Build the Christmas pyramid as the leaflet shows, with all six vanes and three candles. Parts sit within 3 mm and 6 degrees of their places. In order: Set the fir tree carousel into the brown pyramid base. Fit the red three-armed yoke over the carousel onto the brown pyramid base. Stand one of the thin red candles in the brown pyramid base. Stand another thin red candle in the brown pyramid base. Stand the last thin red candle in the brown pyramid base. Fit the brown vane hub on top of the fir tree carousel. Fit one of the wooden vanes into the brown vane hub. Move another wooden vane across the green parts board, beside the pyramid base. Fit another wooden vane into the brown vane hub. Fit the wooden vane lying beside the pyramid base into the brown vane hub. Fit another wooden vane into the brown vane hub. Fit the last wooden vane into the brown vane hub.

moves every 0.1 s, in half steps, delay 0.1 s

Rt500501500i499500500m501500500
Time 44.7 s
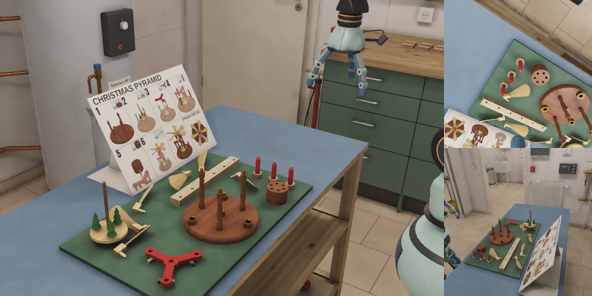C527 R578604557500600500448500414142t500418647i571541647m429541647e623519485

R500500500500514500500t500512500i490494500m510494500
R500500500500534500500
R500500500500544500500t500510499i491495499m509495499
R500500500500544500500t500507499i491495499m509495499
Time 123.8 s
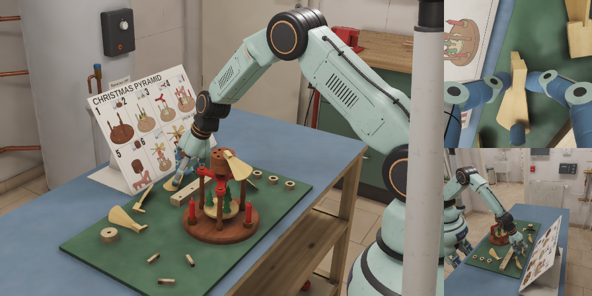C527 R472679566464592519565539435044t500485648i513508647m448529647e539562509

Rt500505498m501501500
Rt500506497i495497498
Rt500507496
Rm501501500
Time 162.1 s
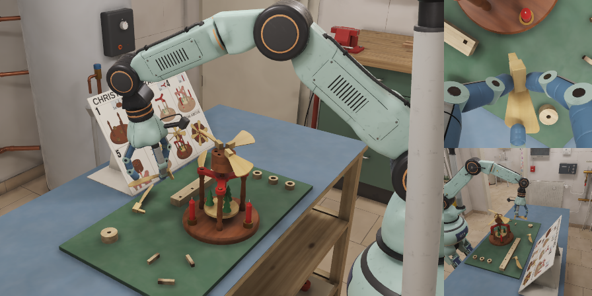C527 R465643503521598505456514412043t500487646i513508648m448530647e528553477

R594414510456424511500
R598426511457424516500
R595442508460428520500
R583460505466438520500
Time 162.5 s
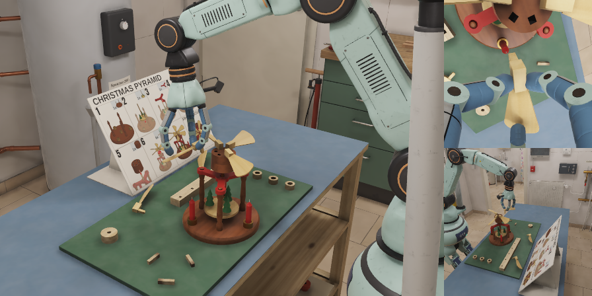C527 R486625505513598483510481402042t500487646i513508648m448530647e549536480

R555488504478458515500
R528512503488478507500
R510516503
hold
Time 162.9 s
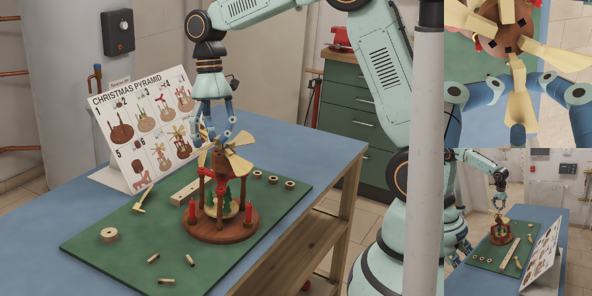C527 R496623505510595472538470412042t500487646i513508648m448530647e559530480

hold
hold
R497508497502502501500
R495516497502504501500
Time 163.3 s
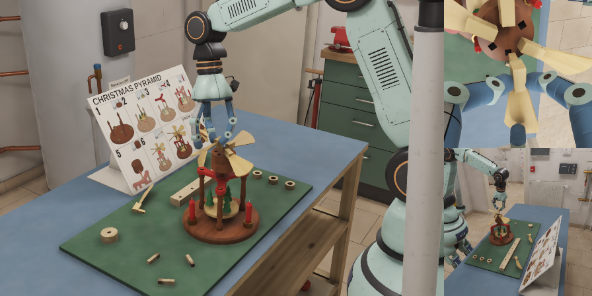C527 R496624505510595472538470412042t500487646i513508648m448530647e559531480

R497518497
R498516499500502500500
R500516500
R500516500
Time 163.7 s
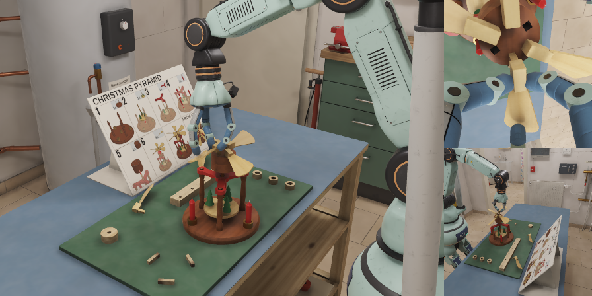C527 R495628505509596472536471411042t500487646i513508648m448530647e558531480

R500516500
R498516499
hold
hold
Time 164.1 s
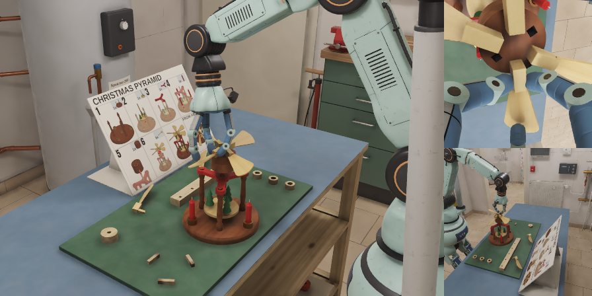C527 R495631505509596472536471411042t500487646i513508648m448530647e557532481

hold
Rt500496499i503502500
hold
Rt500496499
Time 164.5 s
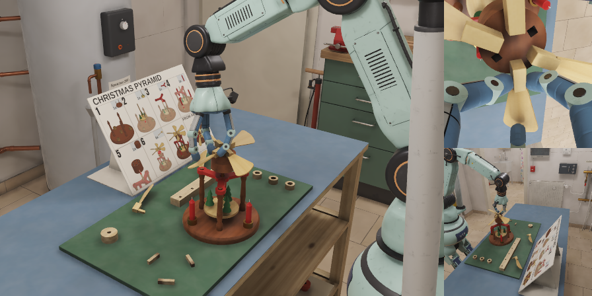C527 R495631505509596472536471411045t500486645i514509648m448530647e557532481

Rt500495501i503502500
Ri503501499
Rt500497502i502500499
hold
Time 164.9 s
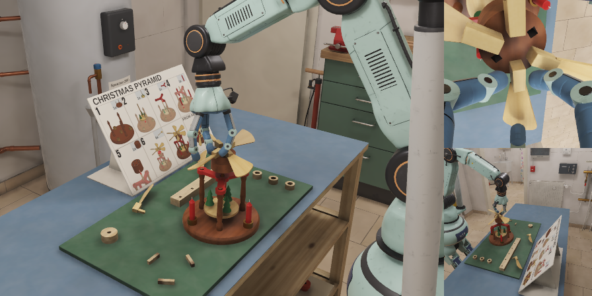C527 R495631505509596472536471411050t500480645i517511647m448530647e557532481

hold
Rt500498501
hold
Rt500497501
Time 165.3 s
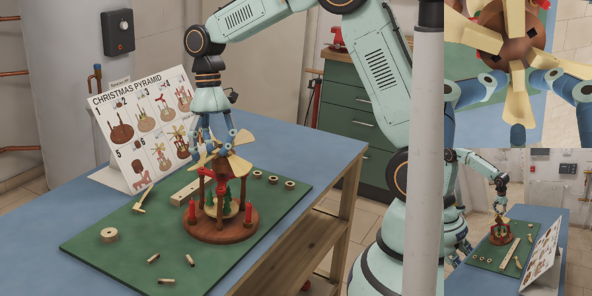C527 R495631505509596472536471411051t500480647i518510647m448530647e557532481

hold
R502500501
R502490501
R501476502500502500500
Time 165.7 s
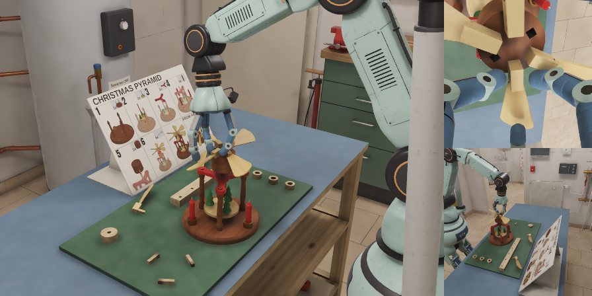C527 R495631505509596472536471411052t500478647i518510647m448530647e557532481

R500464516502512501500t500501500
R498462539502524499500
R497478574503546497500
R496498604503564497500
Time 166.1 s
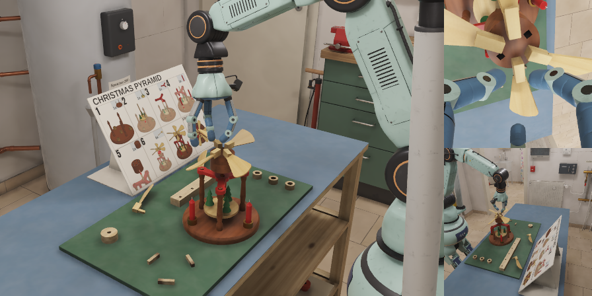C527 R495623511506596473523472407052t500478647i518510647m448530647e559531481

R499512615501572496500
R499522615501572496500
R499534614499570496500
R497542613497572495500
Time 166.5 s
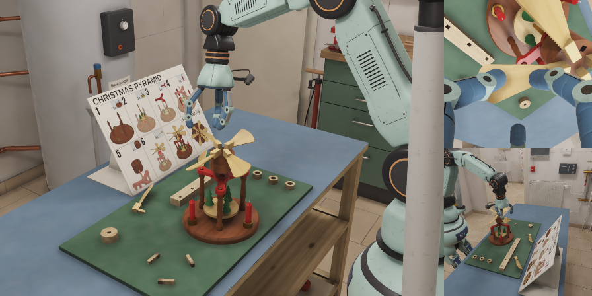C527 R494627536495596473472473408052t500479647i518510647m448530647e557536492

R498550611495572497500
R497556607495572497500
R497562600492570498500
R495568598490570497500
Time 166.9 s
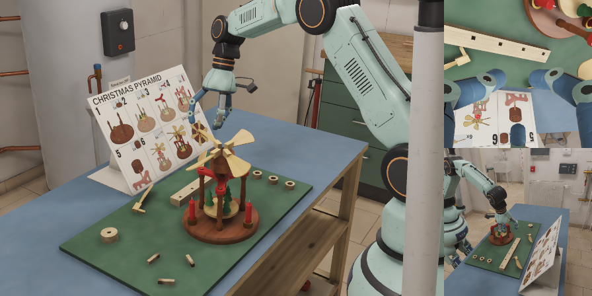C527 R494638559484595474428471438052t500479647i518510647m448530647e553547507

R492574593486572496500
R489578588484572498500
R490580580484570500500
R489576567485562500500
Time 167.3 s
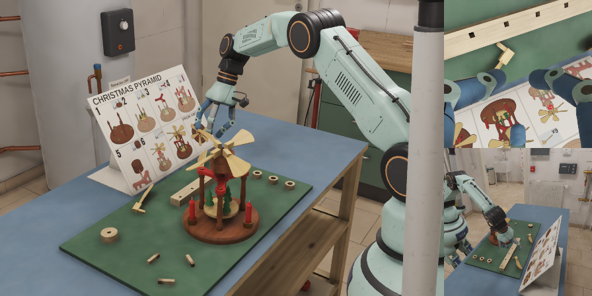C527 R492654579472593475406469487052t500479647i518510647m448530647e552564522

R489562549488548499500
R489546532490536499500
R492536525492528500500
R494532521494524500500
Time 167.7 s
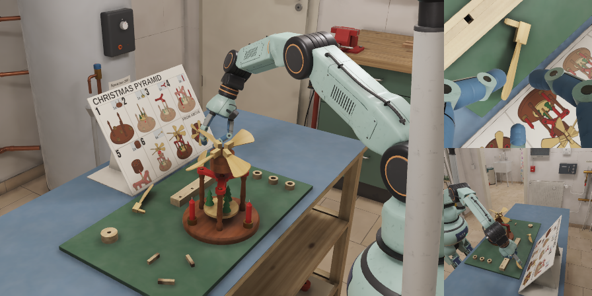C527 R491667589465591477407470523052t500479647i518510647m448530647e551579531

R494532521494524500500
R493530519494522500500
R495518511496512501500
hold
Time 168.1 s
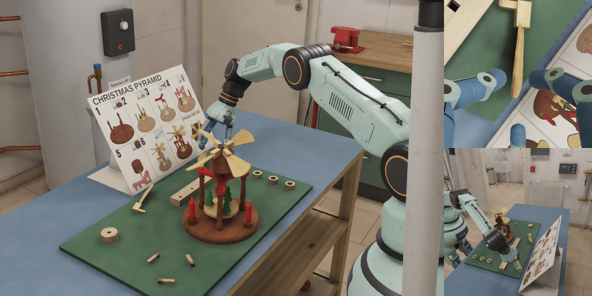C527 R489673594462590478412472539052t500479647i518510647m448530647e552587534

hold
hold
R495514497500502500500
R491528496498502499500
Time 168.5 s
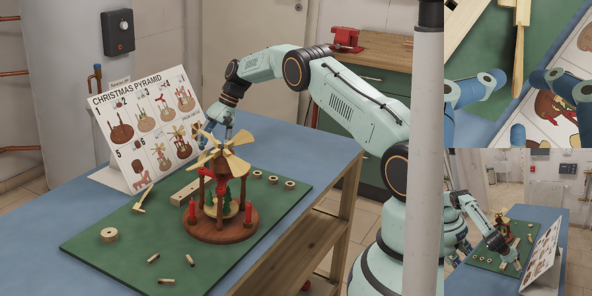C527 R489673594461590478413472540052t500479647i518510647m448530647e552588534

R489530495
R491524496
R495512497
hold
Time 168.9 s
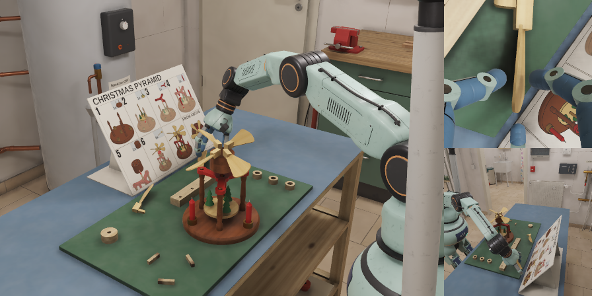C527 R487679593461589478413472540052t500479647i518510647m448530647e550592534

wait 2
Rt500504501i497498500
hold
Rt500504501i497498500
Rt500504500i496498499
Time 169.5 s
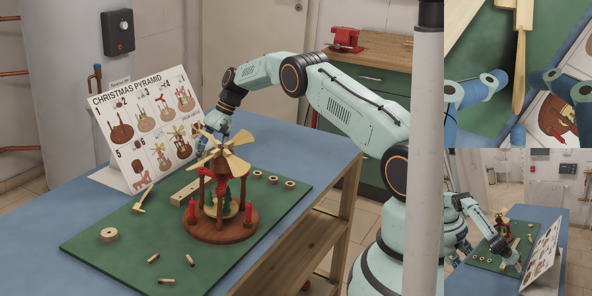C527 R487679593461589478413472540049t500481648i516509647m448530647e550592534

Rt500505500i496498499
Rt500506499i496497499
Rt500507498i496497499
Ri496497499
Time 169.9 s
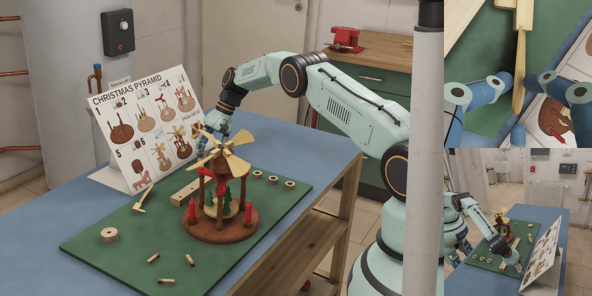C527 R487679593461589478413472540042t500487648i512507646m448530647e550592534

Rt500503499i495498498
Ri495498498
Rt500502500
Rt500503500i496497499
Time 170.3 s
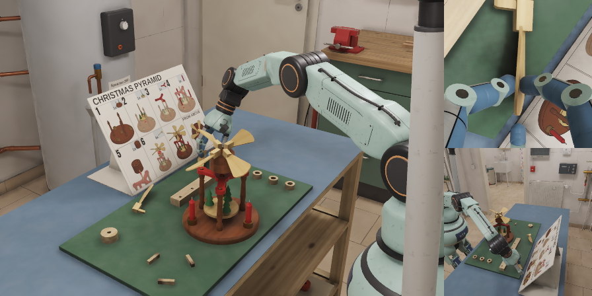C527 R487679593461589478413472540036t500491647i508505645m448530647e550592534

Rt500504499
R500498500i496496498
R500494500i495494496
R500486500
R500480500
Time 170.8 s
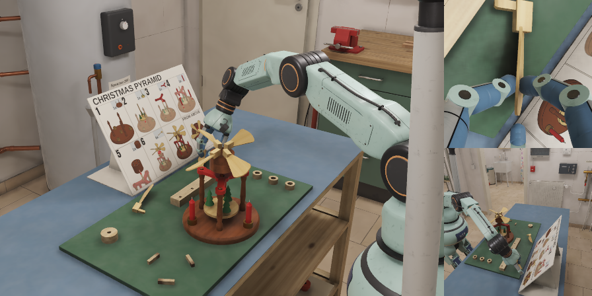C527 R487678593461589478413472540035t500492647i507505645m448530647e550591534

R500474500
R500470500
R501480498
R501494498
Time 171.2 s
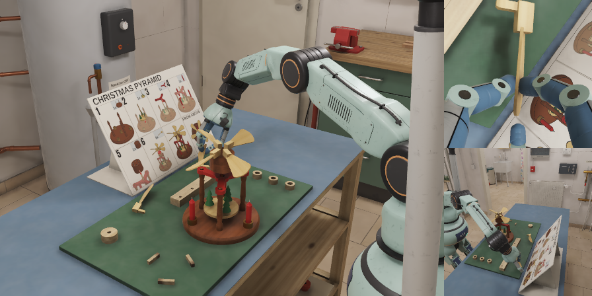C527 R487673593461589478413472540035t500492647i507505645m448530647e550588534

hold
hold
R516490486499506502500
R531478467501512504500
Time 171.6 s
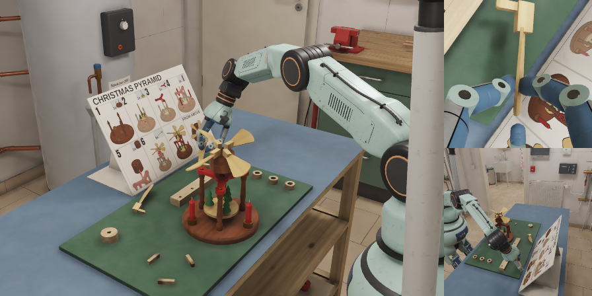C527 R487672592461589478413472541035t500492647i507505645m448530647e551588533

R546474452501516504500
R553480446499518504500
R556490442499518504500
R559502441499516504500
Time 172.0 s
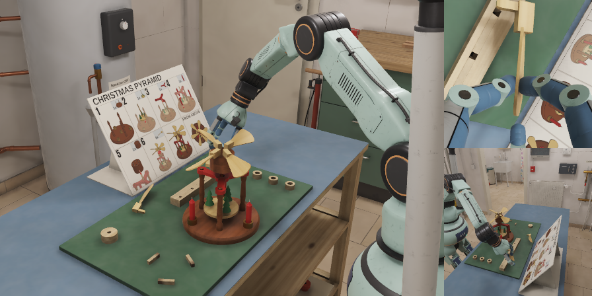C527 R497667582455588484420468552035t500492647i507505645m448530647e556567526

R559514439499516504500
R556524442499514504500
R550532451499514504500
R542536459499512504500
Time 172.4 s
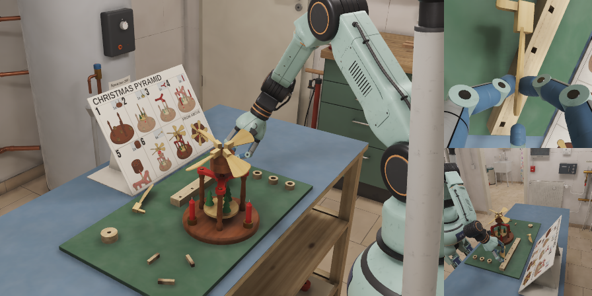C527 R510671570450586490428466561035t500492647i507505645m448530647e562554519

R525532474499508502500
R512526487
R505522495
R502520499498500499500
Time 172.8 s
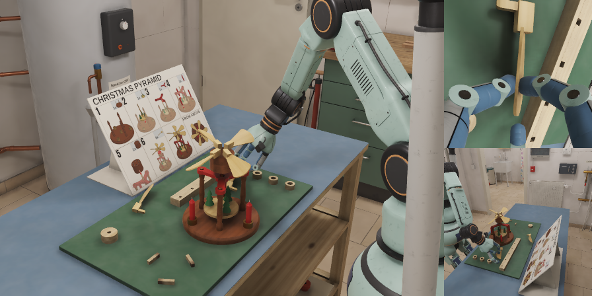C527 R514677565449585493432465564035t500492647i507505645m448530647e563552519

hold
hold
R499500498
hold
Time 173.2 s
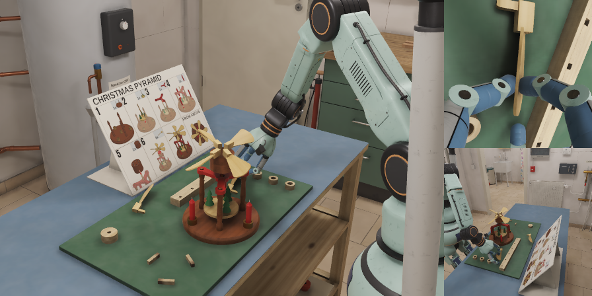C527 R515679565449585492432465565035t500492647i507505645m448530647e563554520

R500500500t500496500i503502500
hold
Rt500496499i503502500
Rt500496499i503502500
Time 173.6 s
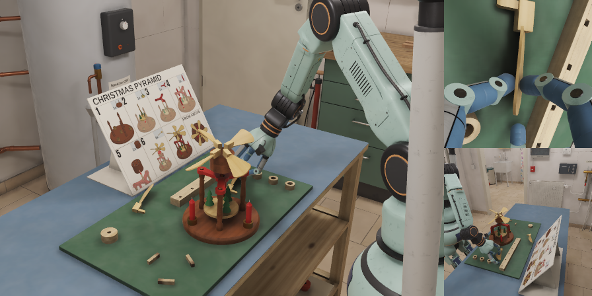C527 R515679564449586492432465565039t500488647i509506645m448530647e563554520

Rt500496499i503501500
Rt500496499i504502500
Rt500495500i505502501
Rt500495501i505503501
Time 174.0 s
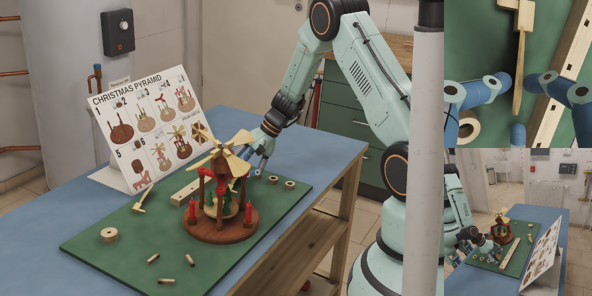C527 R515679564449586492432465565045t500484646i513508645m448530647e563554520

Ri505502501
hold
Rt500499500i502501501
hold
hold
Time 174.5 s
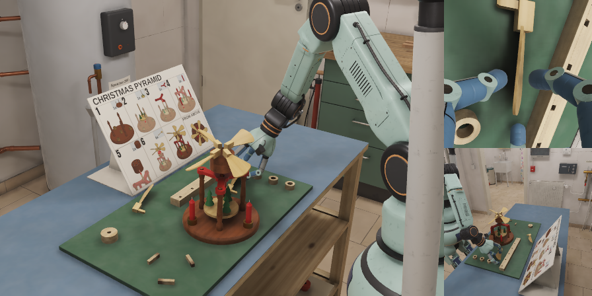C527 R515679564449586492432465565052t500479647i518510646m448530647e563554520

R506490502
R514480502
R518470503
R520466503
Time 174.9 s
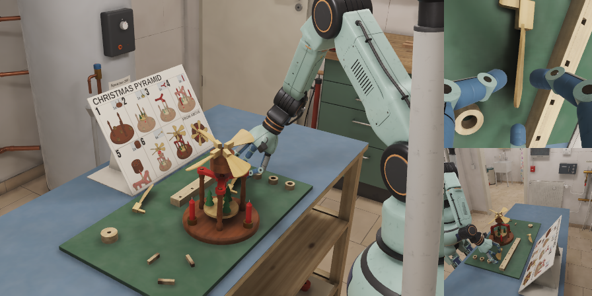C527 R517676565449585492432465565052t500479647i518511647m448530647e564552520

R514478502
hold
hold
hold
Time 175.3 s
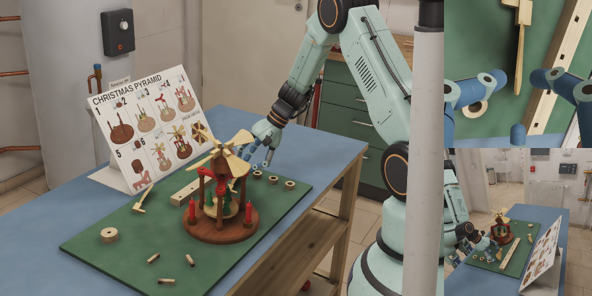C527 R519672565449585492432465565052t500479647i518511647m448530647e566549518

R495494497494502484500
R487488493487504463500
R476486496485504448500
R467486500483506438500
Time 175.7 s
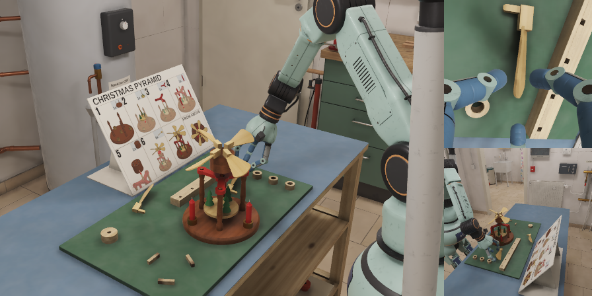C527 R517671564464592487428481567052t500479647i518511647m448530647e564549516

R459494500483510431500
R451502498486510426500
R455510490489508437500
R466512479496506453500
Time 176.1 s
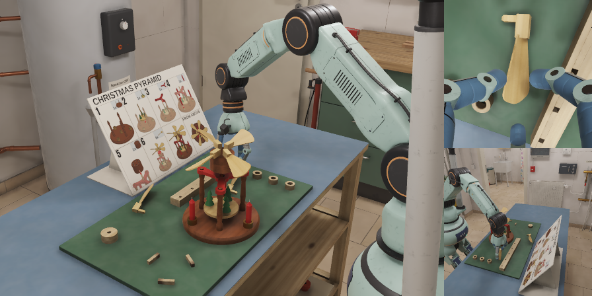C527 R509670563511596476434525571052t500479647i518511647m448530647e548561517

R476512473497504464500
R480512472497504470500
R482514473496504474500
R483512471496502476500
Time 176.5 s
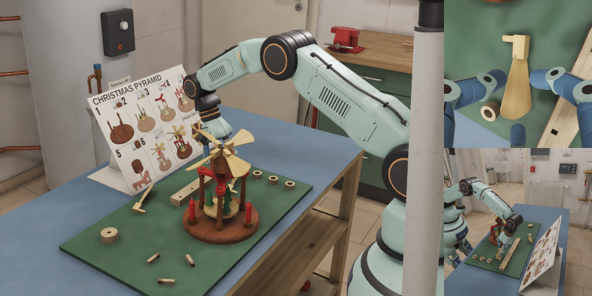C527 R505672557535590473446543572052t500479647i518511647m448530647e537575517

R489508480498502483500
R496504491
hold
hold
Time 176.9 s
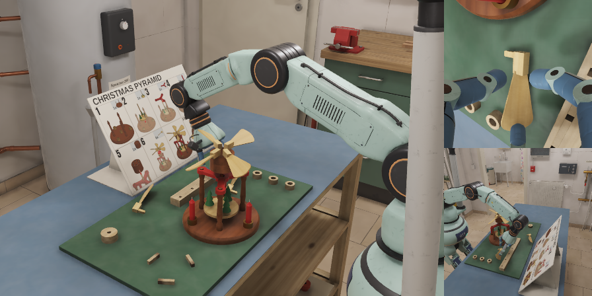C527 R503674554544585471451549572052t500479647i518511647m448530647e532583516

R504514499500498500500
R512526495
R518524496
R523514500
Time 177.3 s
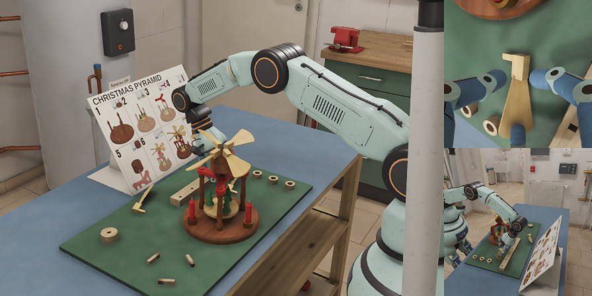C527 R505677553544585471451550572052t500479647i518511647m448530647e532583516

R525510498498494499500
R521508497498490499500
R513506499500492500500
hold
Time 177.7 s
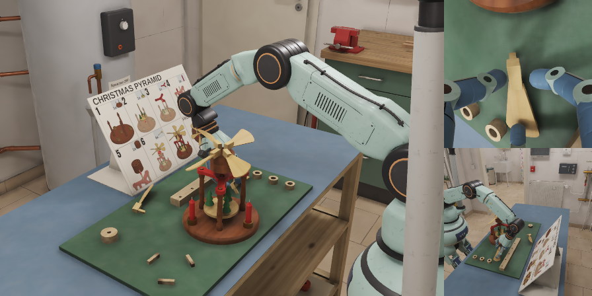C527 R509679553545585473448550569052t500479647i518511647m448530647e533581517

hold
hold
Rt500504500i497498500m501501500
hold
Rt500505500i497498500
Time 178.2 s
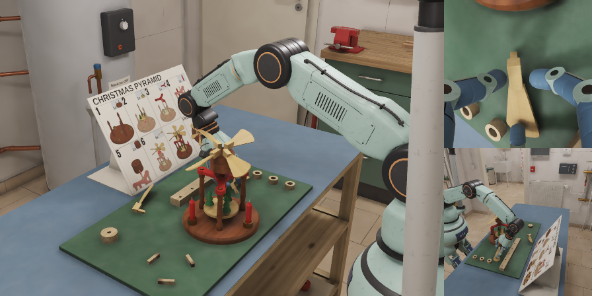C527 R510679553546585473447550569051t500480647i518510647m448530647e533580516

Rt500505500i496498500
Ri496498500m501501501
Ri495497499
Rt500503499i495497498
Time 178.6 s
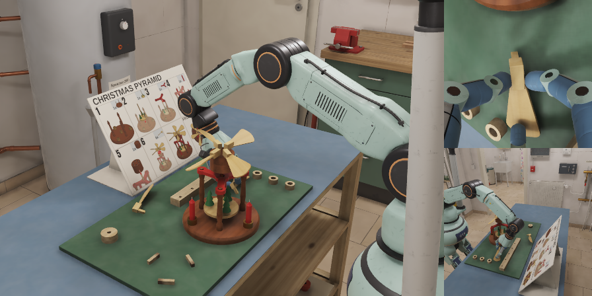C527 R510679553546585473447550569044t500485647i514508647m448530647e533580516

Rt500504498i494496497
Rt500505497m500500499
Rt500506497
Rm500500499
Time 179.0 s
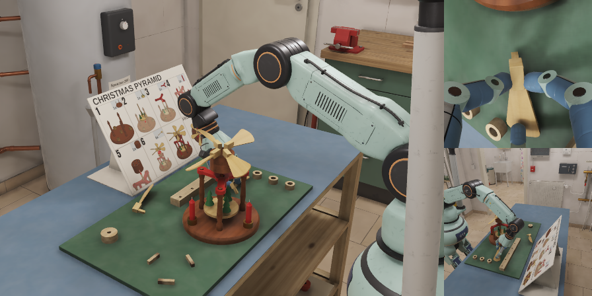C527 R510679553546585474447550569043t500486647i512507647m448530647e533580516

hold
hold
R500498500
R500492500
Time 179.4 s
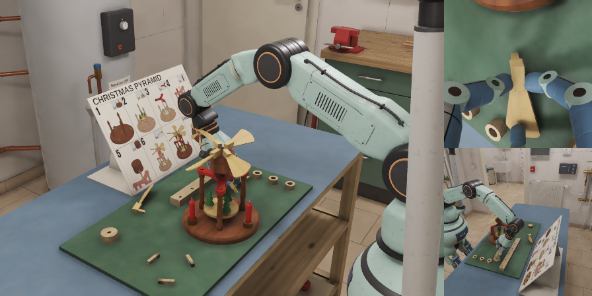C527 R510679553546585473447550569043t500487646i512508647m447530646e533580516

R500486500t500499501m501500501
R500480500t500498501
R500474500t500498501
R500472500
